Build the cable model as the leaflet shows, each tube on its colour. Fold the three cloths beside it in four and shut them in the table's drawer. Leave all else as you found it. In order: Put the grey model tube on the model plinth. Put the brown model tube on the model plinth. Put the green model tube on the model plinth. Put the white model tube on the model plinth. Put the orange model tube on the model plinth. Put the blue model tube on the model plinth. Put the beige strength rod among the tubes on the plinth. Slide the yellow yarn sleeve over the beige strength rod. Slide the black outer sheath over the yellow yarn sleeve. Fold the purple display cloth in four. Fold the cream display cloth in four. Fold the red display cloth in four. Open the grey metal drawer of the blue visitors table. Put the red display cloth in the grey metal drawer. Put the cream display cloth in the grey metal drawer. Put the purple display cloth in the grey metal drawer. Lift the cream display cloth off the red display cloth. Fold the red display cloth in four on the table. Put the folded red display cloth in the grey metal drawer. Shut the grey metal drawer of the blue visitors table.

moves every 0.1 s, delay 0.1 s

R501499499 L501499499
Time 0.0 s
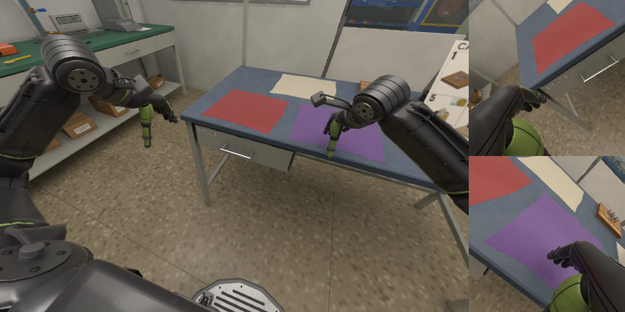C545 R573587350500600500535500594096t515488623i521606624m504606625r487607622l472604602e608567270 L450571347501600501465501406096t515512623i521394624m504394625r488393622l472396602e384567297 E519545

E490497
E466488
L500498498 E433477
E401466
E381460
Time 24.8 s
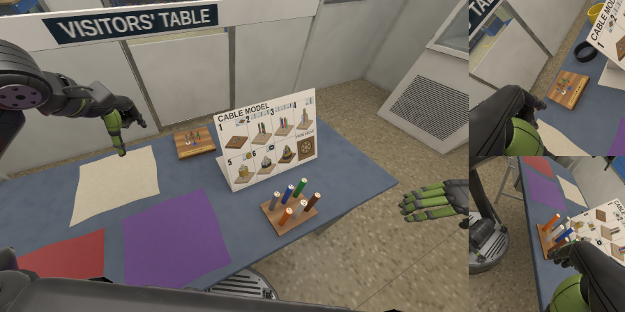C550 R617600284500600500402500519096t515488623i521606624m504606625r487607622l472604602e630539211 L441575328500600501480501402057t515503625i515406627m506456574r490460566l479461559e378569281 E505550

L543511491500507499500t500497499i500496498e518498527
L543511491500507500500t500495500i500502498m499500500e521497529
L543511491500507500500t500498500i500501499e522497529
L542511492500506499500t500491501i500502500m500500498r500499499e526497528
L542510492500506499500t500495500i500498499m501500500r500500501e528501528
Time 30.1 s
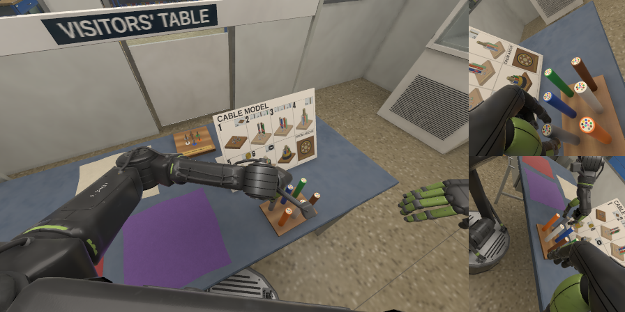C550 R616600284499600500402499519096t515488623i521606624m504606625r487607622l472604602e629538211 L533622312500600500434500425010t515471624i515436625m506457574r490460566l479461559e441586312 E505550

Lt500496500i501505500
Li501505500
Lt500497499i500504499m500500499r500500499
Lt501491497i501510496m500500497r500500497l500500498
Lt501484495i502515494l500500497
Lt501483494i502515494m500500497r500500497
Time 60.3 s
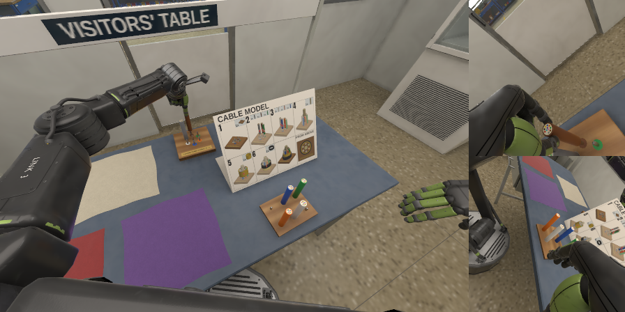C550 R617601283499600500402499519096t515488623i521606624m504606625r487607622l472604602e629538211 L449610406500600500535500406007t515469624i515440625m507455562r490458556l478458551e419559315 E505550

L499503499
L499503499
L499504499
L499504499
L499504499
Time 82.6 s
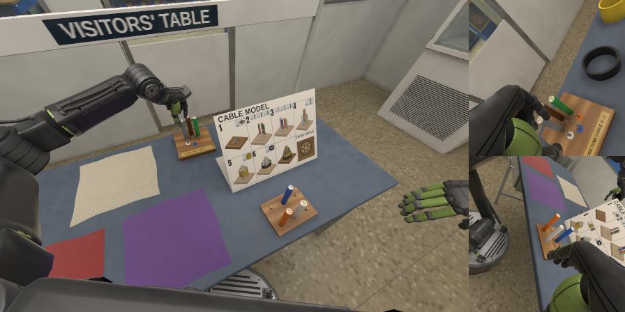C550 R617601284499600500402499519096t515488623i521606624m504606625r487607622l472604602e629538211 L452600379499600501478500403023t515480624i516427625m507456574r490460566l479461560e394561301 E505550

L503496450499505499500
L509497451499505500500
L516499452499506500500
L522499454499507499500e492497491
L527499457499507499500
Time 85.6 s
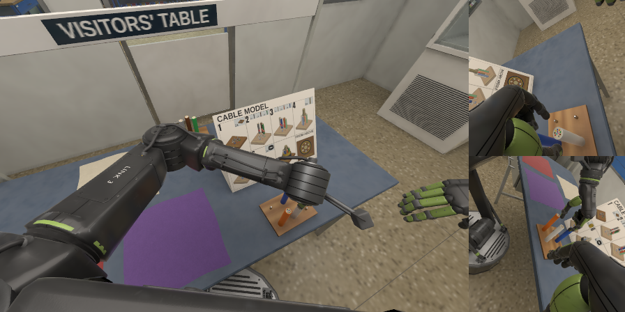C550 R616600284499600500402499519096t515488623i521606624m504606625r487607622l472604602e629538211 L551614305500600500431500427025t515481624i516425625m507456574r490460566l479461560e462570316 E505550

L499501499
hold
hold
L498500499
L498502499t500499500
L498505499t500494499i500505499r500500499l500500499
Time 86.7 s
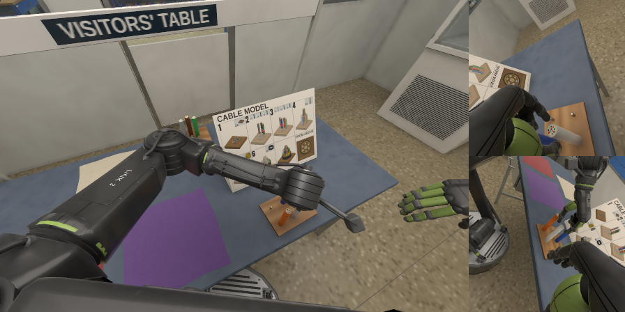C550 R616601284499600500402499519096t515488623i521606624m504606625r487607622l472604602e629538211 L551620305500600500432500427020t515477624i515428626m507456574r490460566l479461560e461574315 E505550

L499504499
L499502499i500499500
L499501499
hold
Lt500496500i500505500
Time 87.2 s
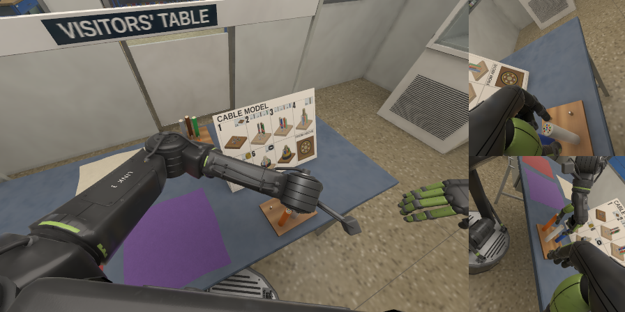C550 R616601284499600500402499519096t515488623i521606624m504606625r487607622l472604602e629538211 L551622305500600500432500427020t515477624i515429625m507456574r490460566l479461560e461575315 E505550

hold
Lt500496500i500505500
Lt500497500i500505500
Lt500497500i500505500
Lt500497500i500505500
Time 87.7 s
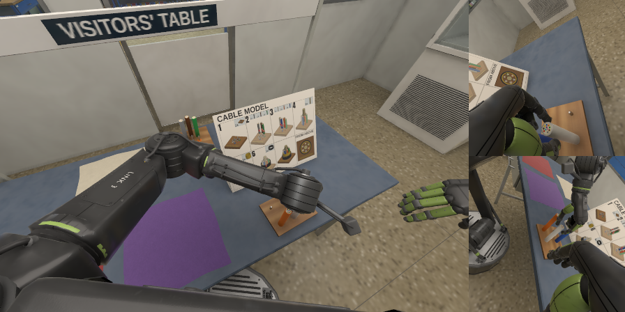C550 R616601284499600500402499519096t515488623i521606624m504606625r487607622l472604602e629538211 L551622305500600500432500427012t515473624i515435626m507456574r490460566l479461560e461575315 E505550

Lt500497500i500506500
Lt500496500i501506500
Lt500498500i500504499
Lt501491497i502509496m500500498r500500498l500500498
Lt501484495i502515494m500500497r500500497l500500497
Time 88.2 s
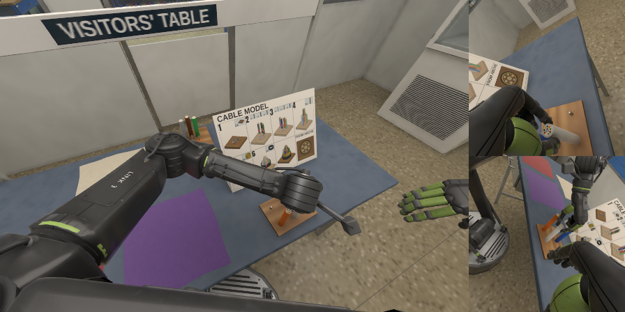C550 R616601284499600500402499519096t515488623i521606624m504606625r487607622l472604602e629538211 L551622305500600500432500427009t515471625i516440626m507456574r490460566l479461560e461575315 E505550

Lt502483494i503515494
Lt501483495i502516494m500500497r500500497l501500497
Li503516494m500500497r500500497
Lm500500497l501499498
Lm500500497r500500497l500500498
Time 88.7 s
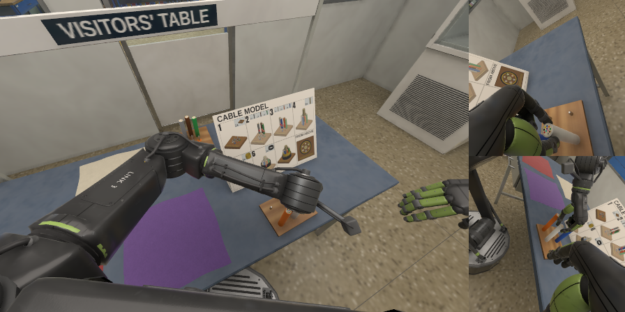C550 R616601284499600500402499519096t515488623i521606624m504606625r487607622l472604602e629538211 L551622305500600500432500427007t515470624i516441625m507456569r490460562l479461555e461575314 E505550

hold
Lt502483495m500500497r500500497l500500498
hold
L499496499m500500497r500499498l500499498
L499493499
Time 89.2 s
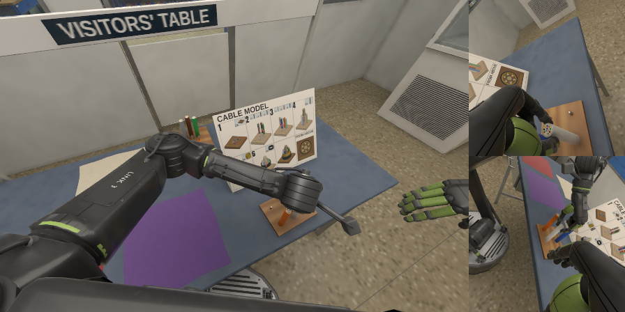C550 R616601284499600500402499519096t515488623i521606624m504606625r487607622l472604602e629538211 L551622305500600500432500427007t515470624i516440625m507456565r491460558l479460553e461575315 E505550

L499488499
L499483500t503484495m500499499r499499499l500499499
L499477500e503486503
L499473499e505483503
L499468499r500498499l500499500e503481504
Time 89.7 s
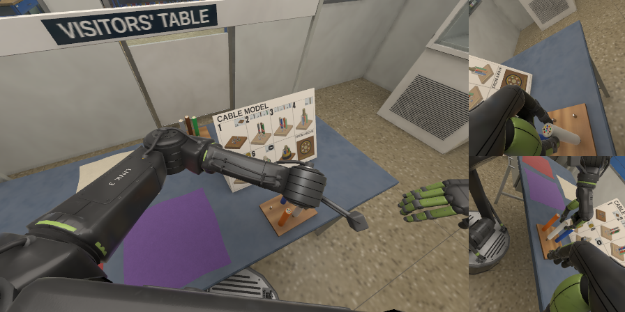C550 R616601284499600500402499519096t515488623i521606624m504606625r487607622l472604602e629538211 L551614305500600500432500427007t515470624i516440625m507455563r490459557l478459551e462570316 E505550

L499464499e503472505
L499459500e504459505
L499454500e504459503
L490459501500499500500e496470503
L474470502499497500500e481481504
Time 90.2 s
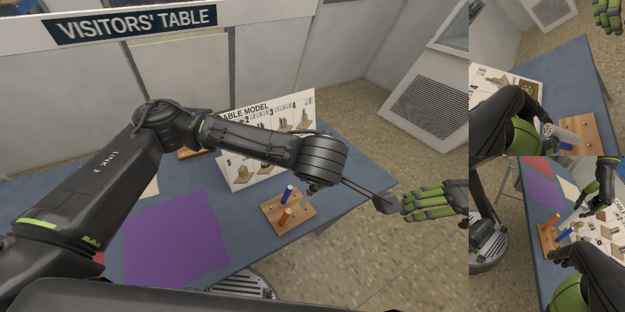C550 R616601284499600500402499519096t515488623i521606624m504606625r487607622l472604602e629538211 L551595305500600500431500427007t515470624i516440625m507455563r490457556l478458551e463555318 E505550

L461483503499496500500
L454491504500495500500
L451498505500495500500
L451500504500495500500
L452500504500494501500
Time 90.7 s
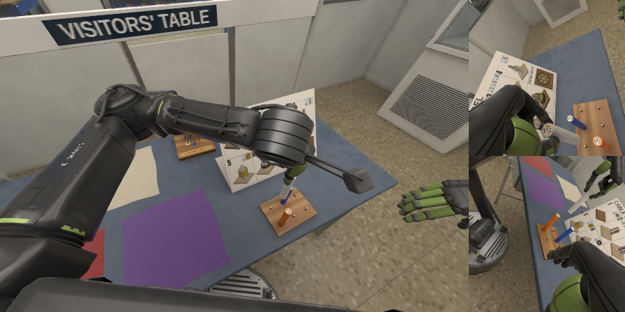C550 R616601284499600500402499519096t515488623i521606624m504606625r487607622l472604602e629538211 L529587307501600500438500422007t516470624i516440625m507455563r490457556l478458551e441552320 E505550

L452499505500494501500
L452499508500495501500
L452500511499495500500e451500487
L453499514499495500500
L454498517500496500500
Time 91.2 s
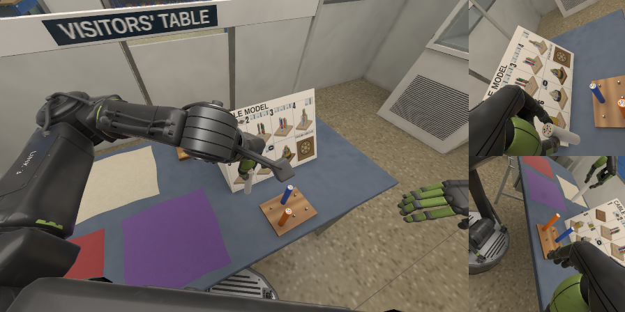C550 R617601284499600500402499519096t515488623i521606624m504606625r487607622l472604602e629539211 L504587313500600500446500416007t516470624i516440625m507455563r490457556l478458551e415553314 E505550

L456499521500497501500
L459499524500498501500
L460499527
L462499529500499500500
L463498532500498500500
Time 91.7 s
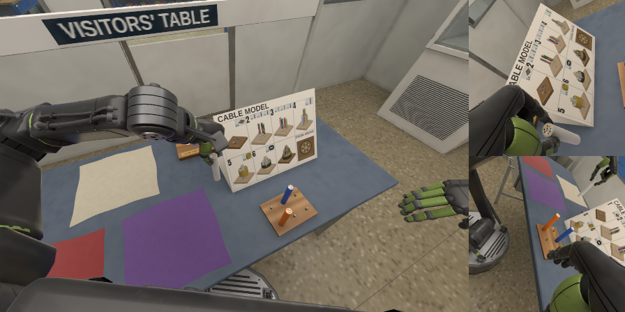C550 R617601284499600500402499519096t515488623i521606624m504606625r487607622l472604602e629539211 L482587326500600500450499414007t516470624i516440625m507455563r490457556l478458551e392555301 E505550

L464498532500498500500
L464498533
L465498534501499500500
L467499535501498500500
L468499536e494499493
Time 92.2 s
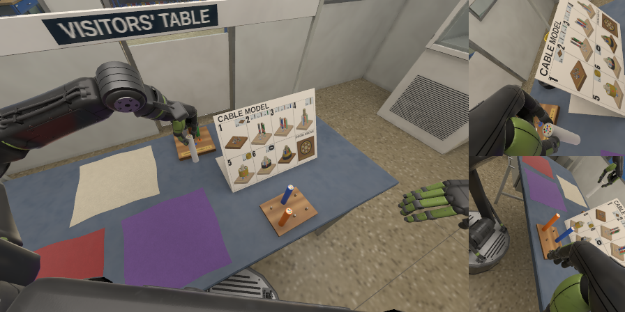C550 R617601284499600500402499519096t515488623i521606624m504606625r487607622l472604602e629539211 L464586345500600500452499412007t516470624i516440625m507455563r490457556l478458551e384556292 E505550

L470498537e497496497
L474497539501501500500
L478497542501504500500t503483495i502515495
L482498544500506500500
L486498545500507500500
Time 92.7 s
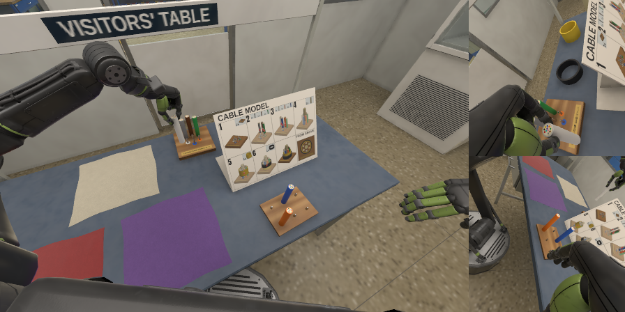C550 R617600284499600500402499519096t515488623i521606624m504606625r487607622l472604602e629538211 L451584366500600500449500414007t516470624i516440625m507455563r490457556l478458551e386555295 E505550

L490498546501508500500
L493500545501508500500
L493506542501507500500
L495516532501505500500
L497528514
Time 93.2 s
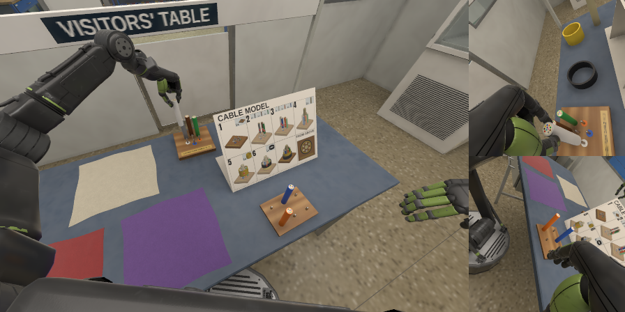C550 R617600284499600500402499519096t515488623i521606624m504606625r487607622l472604602e629538211 L447586390500600499438499422007t517469624i516439626m507455563r490457556l478458551e401556307 E505550

L498533502e501513500
L498532498e498513497
L499526499501500500500e499509498
L499523499t501485495i502517494e501510500
L499516499
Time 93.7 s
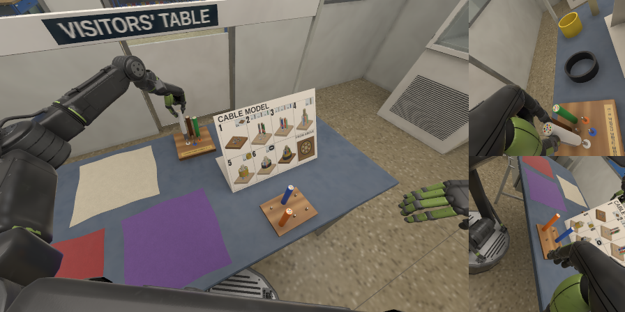C550 R617601283499600500402499519096t515488623i521606624m504606625r487607622l472604602e629538211 L447602393500600500437500422007t517469624i516439626m507455563r490457556l478458551e401562306 E505550

L500512498
L499507498
L499502499
hold
hold
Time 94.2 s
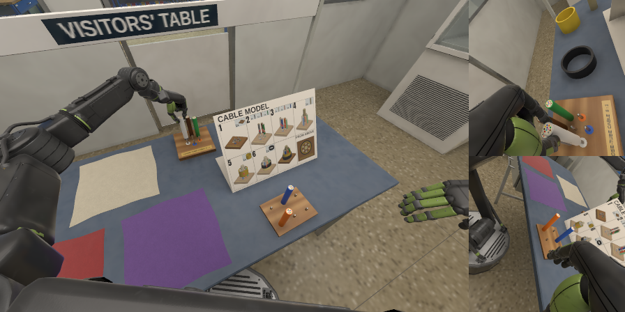C550 R617601283499600500402499519096t515488623i521606624m504606625r487607622l472604602e629538211 L447608393500600500437500422007t517469624i515440626m507455563r490457556l478458551e401565306 E505550

L499500499
hold
L499501500500501500500
L500503500
L500504500
L499504499
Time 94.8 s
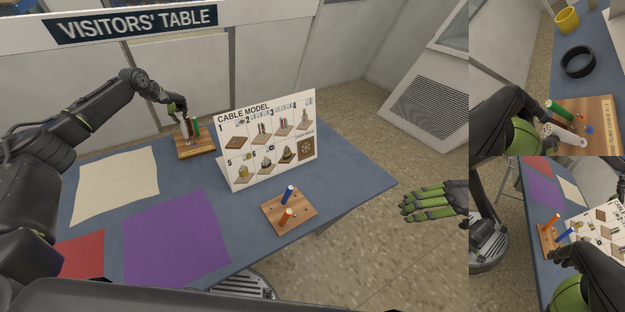C550 R617601283499600500402499519096t515488623i521606624m504606625r487607622l472604602e629538211 L447610393500600500437500423007t517469624i515440626m507455563r490457556l478458551e401566306 E505550

L499504499t500485495i503517494
L499504499
L500504499
L499504499
L499504499
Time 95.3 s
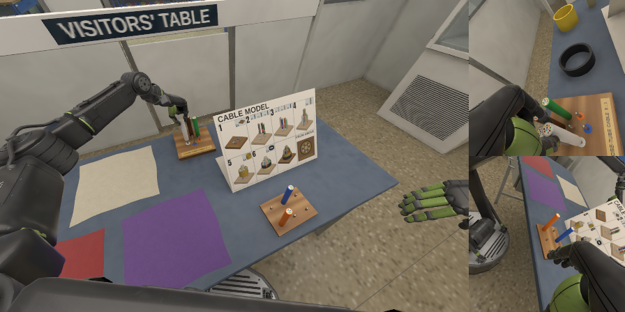C550 R617601283499600500402499519096t515488623i521606624m504606625r487607622l472604602e629538211 L447612393500600500436500423007t516469624i516440626m507455563r490457556l478458551e402567306 E505550

L499504499
L499504499
L499504499
L499503499
L499503499
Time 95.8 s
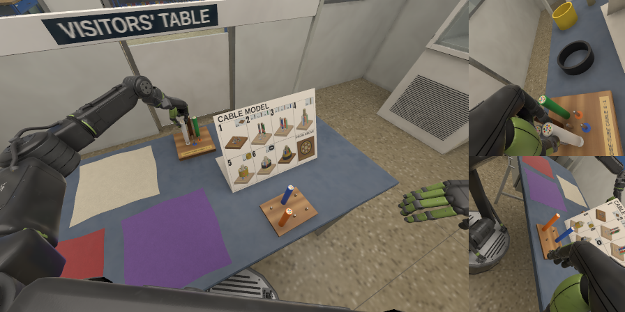C550 R617601283499600500402499519096t515488623i521606624m504606625r487607622l472604602e629538211 L447615393500600500436500423007t516469624i516440626m507455563r490457556l478458551e402568306 E505550

L499504499
L499505499
L499504499
L499504499
L499504499
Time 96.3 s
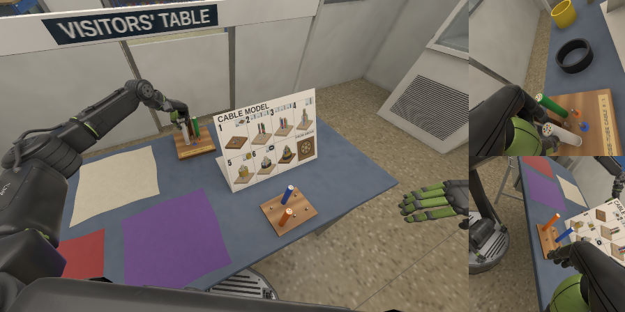C550 R617601283499600500402499519096t515488623i521606624m504606625r487607622l472604602e629538211 L447618393500600500437500423007t516469624i516440626m507455563r490457556l478458551e402570305 E505550

L499503499
L499504499
L499499499
hold
hold
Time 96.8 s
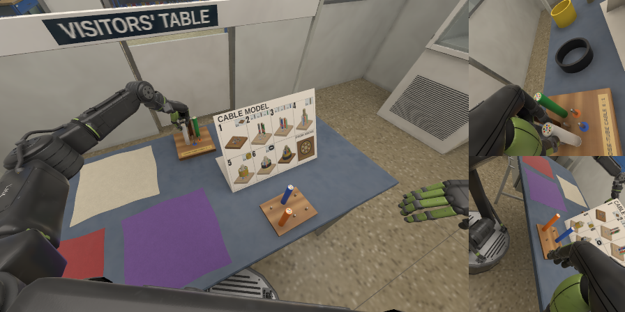C550 R617601284499600500402499519096t515488623i521606624m504606625r487607622l472604602e629539211 L447618393500600500436500423007t516469624i516440625m507455563r490457556l478458551e402570306 E505550

hold
hold
hold
Lt500491498i502510497
Lt500499500i500501500
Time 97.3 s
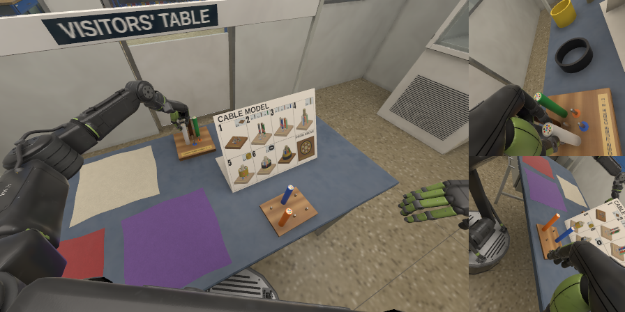C550 R617601284499600500402499519096t515488623i521606624m504606625r487607622l472604602e629538211 L447618393500600500437500423007t516469624i516440626m507455563r490457556l478458551e402570306 E505550

Lt500502500i500498500
Lt500504500i499496500
Lt500507500i499491500m500500502r500501502l500501501
Lt500507500i500491499m500502504r500502504l501502503
Lt500503500i500494499m499501507r500501503l501502506
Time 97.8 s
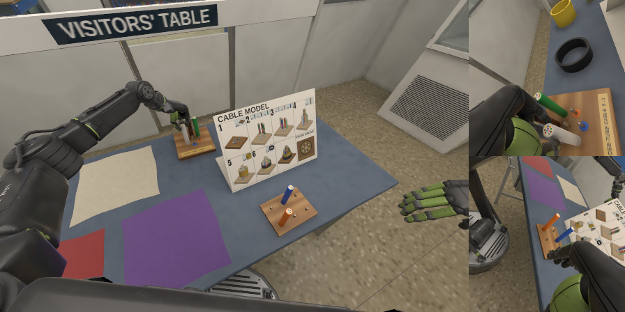C550 R617601284499600500402499519096t515488623i521606624m504606625r487607622l472604602e629538211 L447619393500600500437500423016t516475624i515433626m507455564r490458557l478459552e402570305 E505550

Li500498500r500501506l500500504
Lm500500506l500501503
Li500501500m500500505r500501505l500500502
Li500501500m500500503
Lm500500502r500500502l500500502
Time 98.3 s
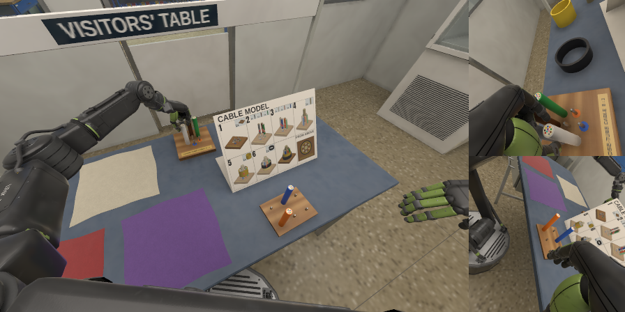C550 R617601283499600500402499519096t515488623i521606624m504606625r487607622l472604602e629538211 L447618393500600500437500423019t516477624i515430625m506457573r490460565l478460558e402570306 E505550

hold
L499496499r500500501
L499489499l501500501
L499480499t500501500i500499500
L499473498
L500469491500498500500t500502500i500498500
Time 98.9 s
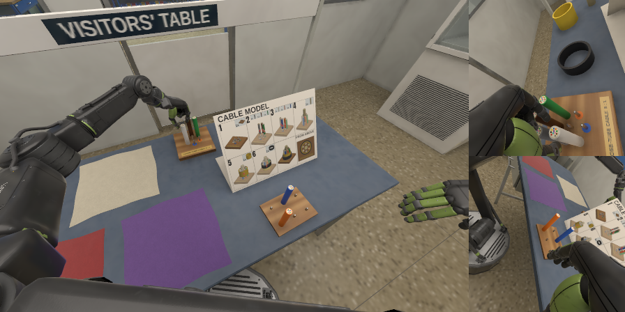C550 R617601283499600500402499519096t515488623i521606624m504606625r487607622l472604602e629538211 L447611393500600500437500423020t515477624i515429626m506457574r490460566l479461559e401567306 E505550

L500470479500493500500
L500477466500488500500t500502500i500498500
L500485455500485500500
L502491451500484500500t500502500i500498500
L506493450499484499500e477492477
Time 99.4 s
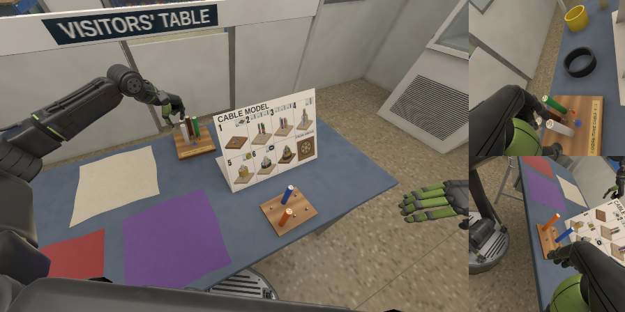C550 R617601283499600500402499519096t515488623i521606624m504606625r487607622l472604602e629538211 L447601375499600501455501411023t515480624i515426626m506457574r490460566l479461560e387563295 E505550

L512494452499486499500t500502500
L518495453499490500500
L523497455
L527499457499502500500
L530500459499506500500
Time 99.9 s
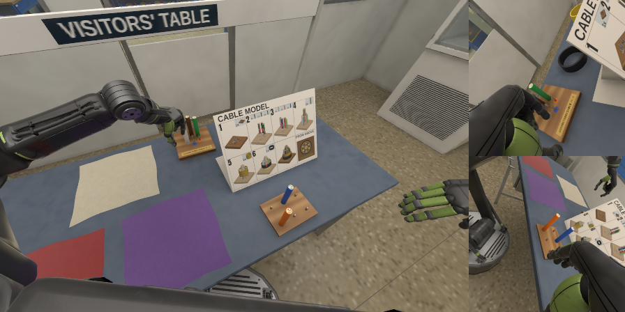C550 R617600284499600500402499519096t515488623i521606624m504606625r487607622l472604602e629539211 L457599350500600501467501405025t515481624i515425626m506457574r490460566l479461560e382561289 E505550

L532500461499507500500
L534501462499507500500
L535501464499507500500
L535501464500507499500e518502518
L535501465500506499500
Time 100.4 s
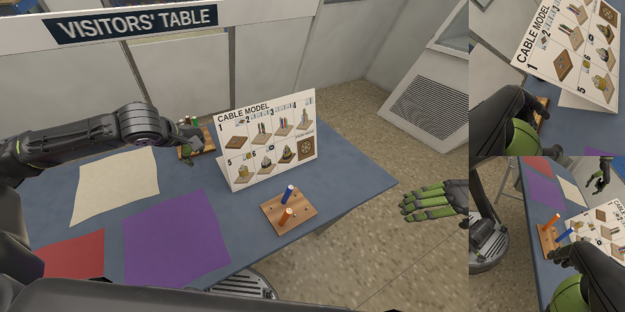C550 R617601284499600500402499519096t515488623i521606624m504606625r487607622l472604602e629539211 L475600330500600500456500410025t515481624i515425626m506457574r490460566l479461560e388563296 E505550

L536501465500506500500
L537502468499507500500
L539502470499507500500
L541503472500507500500
L542503475500507500500e549504525
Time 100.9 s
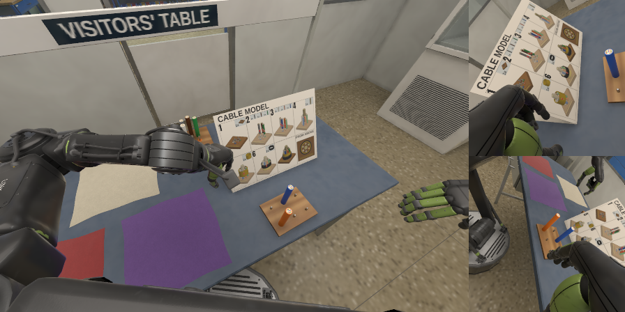C550 R617601284499600500402499519096t515488623i521606624m504606625r487607622l472604602e629539211 L496601313500600500445500416025t515481624i515425626m506457574r490460566l479461560e407567310 E505550

L544503478500507500500e551503522
L545503482500507500500e551504518
L546504484500507499500e553505512
L547504486500507499500e550504509
L547504487500507499500
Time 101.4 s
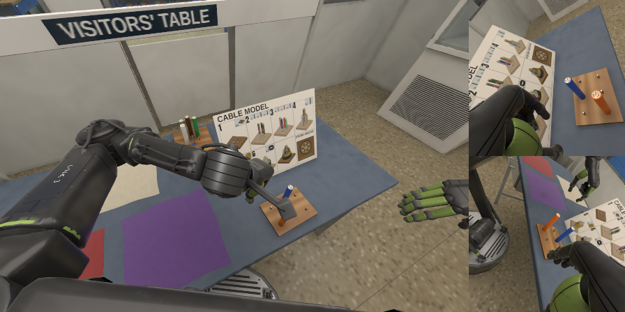C550 R617601284499600500402499519096t515488623i521606624m504606625r487607622l472604602e629539211 L520604304500600500435500424025t515481624i515425626m506457574r490460566l479461560e435569318 E505550

L544505488500507500500
L539507489500506500500
L529511492501505499500
L516517495
L506519497
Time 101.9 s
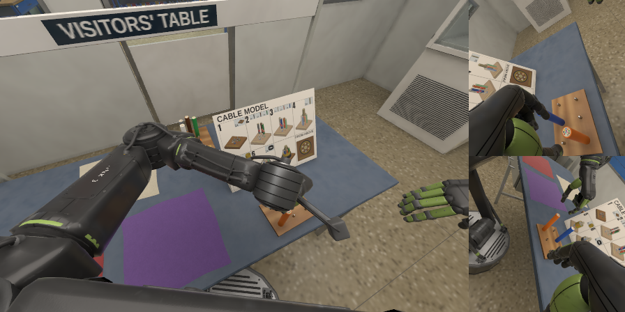C550 R616601284499600500402499519096t515488623i521606624m504606625r487607622l472604602e628538211 L538610299499600500428500431025t515481624i515425626m506457574r490460566l479461560e452572317 E505550

L500516498
L498510499
L499505499
L499501499
hold
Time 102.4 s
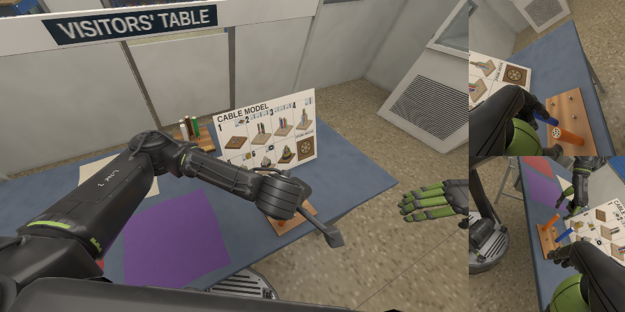C550 R616601284499600500402499519096t515488623i521606624m504606625r487607622l472604602e629538211 L539615299500600500428500431025t515481624i515425626m506457574r490460566l479461560e452576316 E505550

hold
L499500500t500499501
L499502500t500499500i500501499
L498505500499500500500t500495499i500506499m500500499r500500499l500500499
L498507500t500499500i499500500m500499500r499500500l500501500e498501500
L498509499t500495500i500504500m500500499r500500499
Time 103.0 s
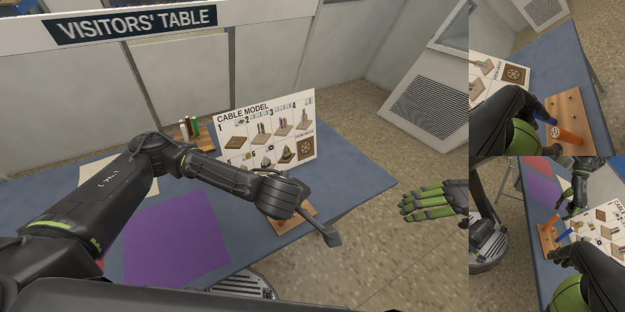C550 R616601284499600500402499519096t515488623i521606624m504606625r487607622l472604602e629538211 L539617299500600499428499431021t515478624i515429625m506457574r490460566l479461559e451576316 E505550

L499508499t500502501i500499501m500500501r500500501
L499508499t500496499i501505499m499500500r500500499
L499506499t500501500i500499500m500500501r500500501
L499504499
L499503499i499498501
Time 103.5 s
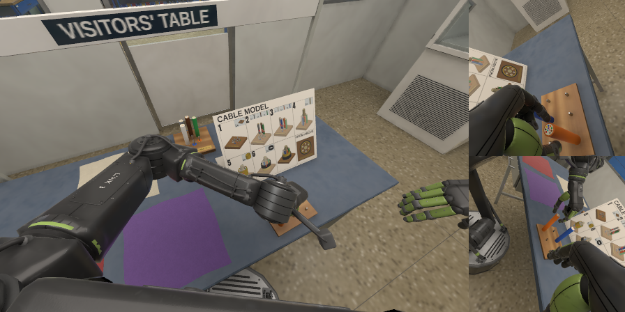C550 R616601284499600500402499519096t515488623i521606624m504606625r487607622l472604602e629538211 L539621299500600500428500431020t515477624i515429625m506457574r490460566l479461560e451578315 E505550

hold
hold
Lt500495500i500506500
Li500507499
Li500507499
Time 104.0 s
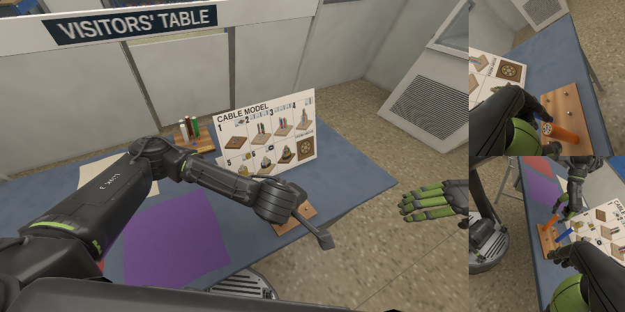C550 R616601284499600500402499519096t515488623i521606624m504606625r487607622l472604602e629539211 L539622299500600499428499431015t515475624i515432626m507457574r490460567l479461560e450579315 E505550

Lt500496500i501506500
Lt499496500i500504500
Li500504500
Lt500496500i500505500
Lt500498499i500503499r500500499
